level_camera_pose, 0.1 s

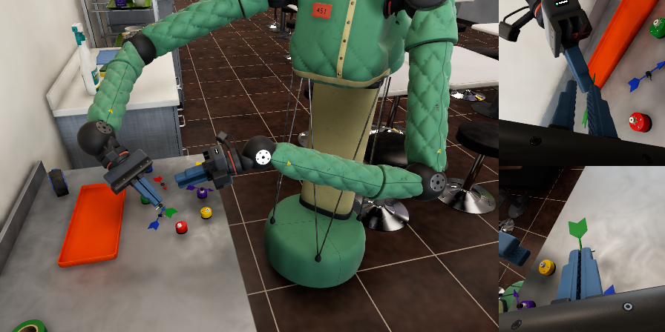R -229 533 618, 69 60 -40, -63 23 -74, 1. L -167 500 655, -94 23 -25, 16 95 26, 14. Camera 639, 0 57 82, 100 0 0
R443633405569560460437523426001 L458625414406523475516595526014

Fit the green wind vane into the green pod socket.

R439630410576557470447529420000 L453628412
